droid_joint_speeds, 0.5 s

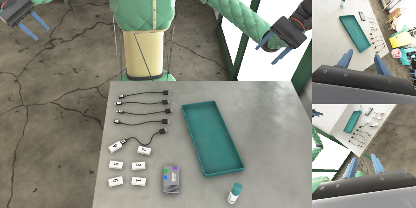R joints 42 78 -12 120 -65 74 3, 623 -400 280, 38 65 -66, 67 -68 -29, 43. L joints 49 47 -8 103 -85 95 7, 775 382 245, 33 -71 -62, -62 -66 42, 64. Torso joints 528. Camera 1496 -76 839, -66 7 -75, 10 100 0

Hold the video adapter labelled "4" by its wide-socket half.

[0.39, -0.55, -0.33, -0.35, -0.16, 0.41, -0.48, 0.62, 0.19, -0.21, -0.29, 0.07, -0.23, 0.00, 0.03, 0.72, 0.001]
